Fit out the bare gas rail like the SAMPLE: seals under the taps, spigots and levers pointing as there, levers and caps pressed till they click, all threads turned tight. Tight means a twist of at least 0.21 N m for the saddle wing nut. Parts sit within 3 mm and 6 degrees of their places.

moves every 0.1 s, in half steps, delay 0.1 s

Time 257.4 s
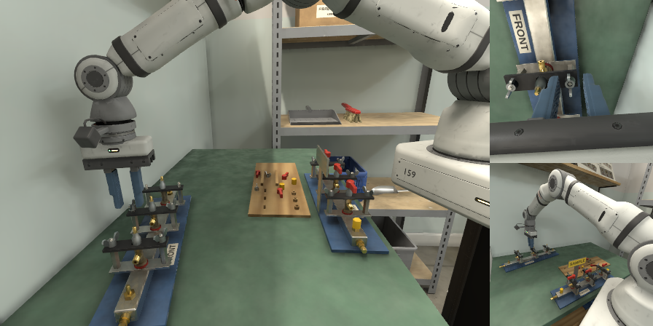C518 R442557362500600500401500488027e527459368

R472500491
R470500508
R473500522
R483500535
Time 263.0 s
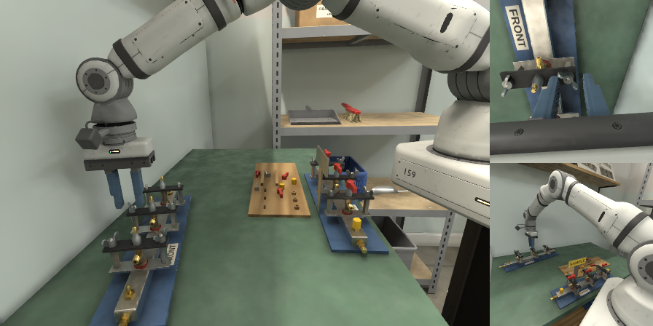C518 R442557364500600500401500488027e527459369

hold
R504506500500500500497
R508510498
R506508499
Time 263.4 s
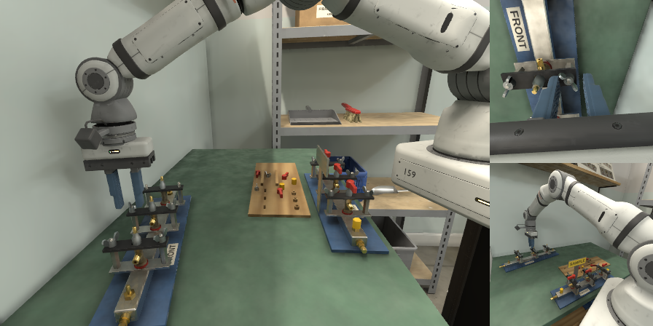C518 R443558363500600500401500488027e527459369

R502504499
hold
R500502500500500500476
hold
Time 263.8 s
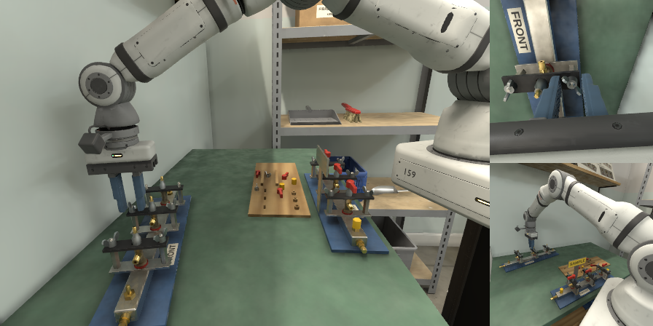C518 R443559363500600500401500488024e527459369

hold
hold
R501500502500506500500
R501500502500538500500
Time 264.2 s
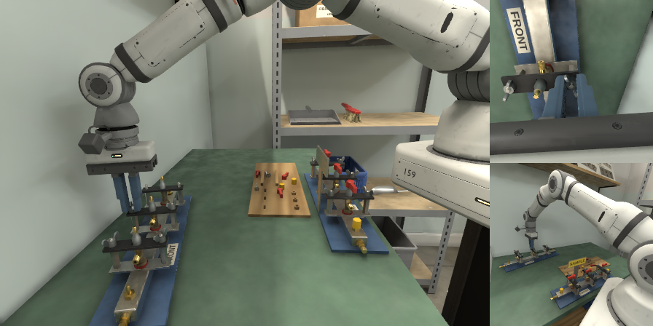C518 R443559363500600500401500488012e527459369

R501500502500572500500
R501500502500586500500
R501500502500586500500
R503500501500576500500
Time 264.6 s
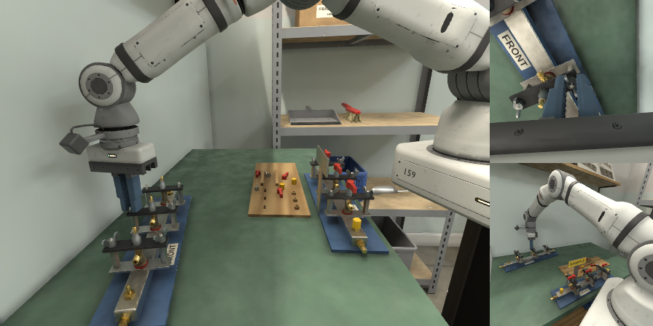C518 R443559363500600500405500531012e527459369

R503500501500564500500
R503500501499546498500
R503500501499530498500
R503500501499516498500
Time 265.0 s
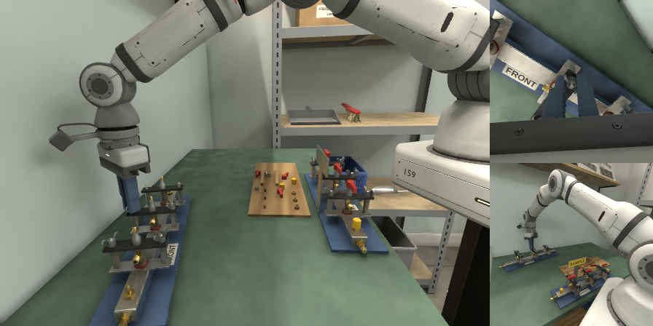C518 R443559363499600500428499570012e527459369

hold
hold
R503500501499502498510
hold
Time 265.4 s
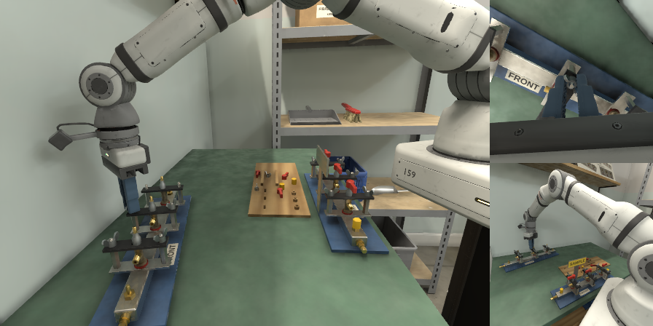C518 R443559363499600500433500574012e527459369

hold
hold
R500496500
R500484500
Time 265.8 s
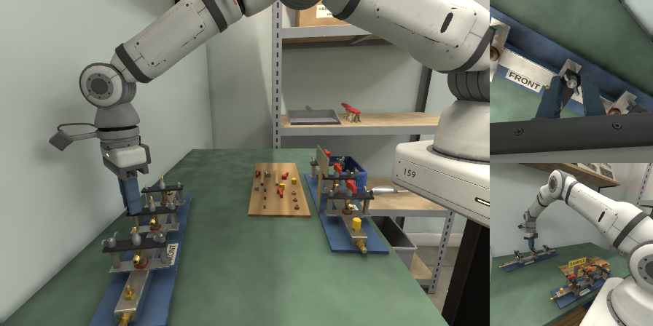C518 R443559363500600500433500575022e527459369

R503468501500500500493
R517454514500492500500
R534452532500484500500
R554462552500478500500
